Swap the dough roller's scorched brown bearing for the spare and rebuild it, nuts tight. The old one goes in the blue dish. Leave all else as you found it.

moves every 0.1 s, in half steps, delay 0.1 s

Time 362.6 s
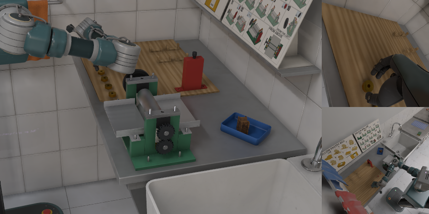C531 R453710688501600499554500584038t515520625i524574625m507573626r490540566l479539560e479654594

R499532498
R497520500
R497508500
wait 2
Rt500506500i500495500m500495500
hold
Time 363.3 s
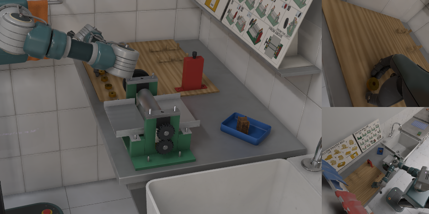C531 R453715688501600500554500584038t515520625i524574625m507573625r490540566l479539560e478658593

Ri500495500m500495500
Rt500506500i500495500m500495500
Rt500506500i500495500m500495500
Rt500506500i500495500m500495500
Rt500502499i500499500m500499500
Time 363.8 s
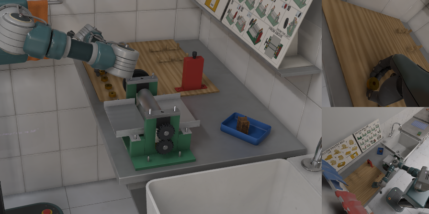C531 R453715688500600499554500584025t515526625i524566625m507566626r490540566l479539560e478658593

Rt501509497i499497499m500497498l500500499
R498502501t502516495i499494498m499494497r500500497l500500497
Rt502520494i498492497m499492496l501500497
R498494501t502518495m499492497r500500497
R498482501r500500497l501501497
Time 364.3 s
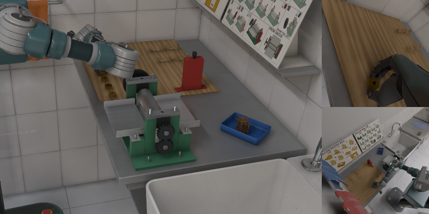C531 R453716688501600499554500584021t515529624i524565625m506564625r490540563l479539557e478658593

R498472501i499491498e507480502
R497468500t501517495r500500497e506476505
R497474500r500501497l500500498
R496486501
Rr500501497l500500498
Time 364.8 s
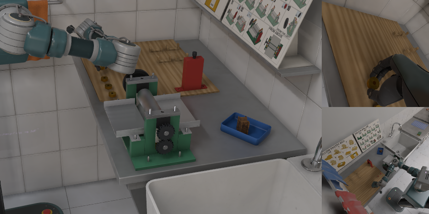C531 R453709688501600500554500584021t514529624i524565625m506564625r490541559l479540554e479654594

hold
hold
Rr500501499l500501499
hold
R500500500
Rr500501499l500501499
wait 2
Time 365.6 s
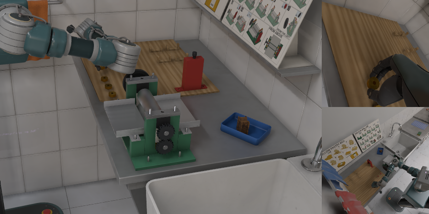C531 R453709688501600500554500584021t514529624i524565625m506564625r490542556l478541551e479654594

R505488484500496500500
R516476465500492500500
R530462441500486500500
R538452425500480500500
R543444416500476500500e528444390
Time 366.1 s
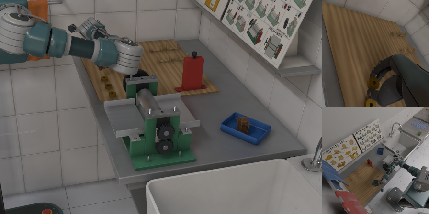C531 R457705682501600500549500587021t514529624i524565625m506564625r490543556l478542551e482651586

R542442414500476500500e520440386
R542442414500476500500
R542444414498476501500
R545444414498476501500t501516496i499490497
R545442414498476501500
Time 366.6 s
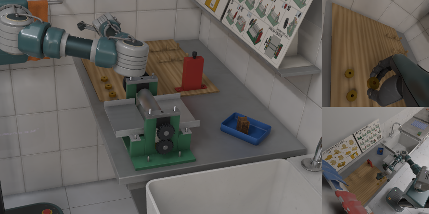C531 R468691660501600500530500595021t514529624i524565625m506564625r490543556l478542551e486638557

R545442414500476500500
R545442414500476500500
R545442414498476501500
R545446414498476501500
R548458412498474501500
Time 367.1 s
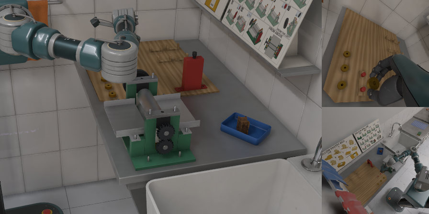C531 R480676637501600500509500600021t514529624i524565625m506564625r490543556l478542551e478629531

R550472408498474501500
R551484402498472501500
R551492402500472500500e462500448
R552496401500472500500e467498457
R552494401499472498500e473500468
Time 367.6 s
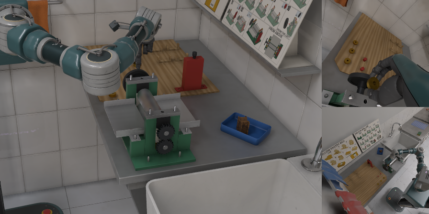C531 R493669612500600500486500599021t514529624i524565625m506564625r490543556l478542551e468629514

R552494401499472498500e479504476
R551494402497472500500e485502484
R551496400497472500500e491502492
R551496400497472500500e499502498
R552496401498472501500e502502503
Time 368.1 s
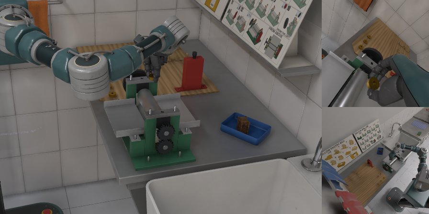C531 R507668586500600501462500593021t514529624i524565625m506564625r490543556l478542551e462629508

R551494402498472501500e511498511
R552494404499472498500e518496516
R547496410499474498500e520498522
R534506433497480500500e519500521
R519514460496488498500
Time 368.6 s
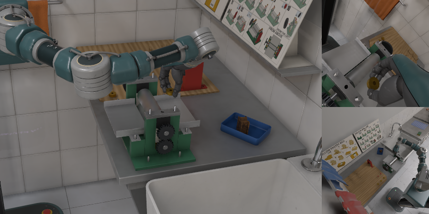C531 R520667561500600502441498581021t514528624i524565625m506564625r490543556l478542551e464629510

R508512484496494498500
hold
Rt502517495m501493498
hold
hold
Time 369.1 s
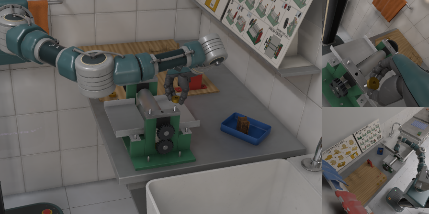C531 R523669555500600501437500577021t514528624i524565625m506564625r490543556l478542551e466629512

hold
hold
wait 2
R495508504
R494520505498500501500t503517495i498490497m499493497
R494524502
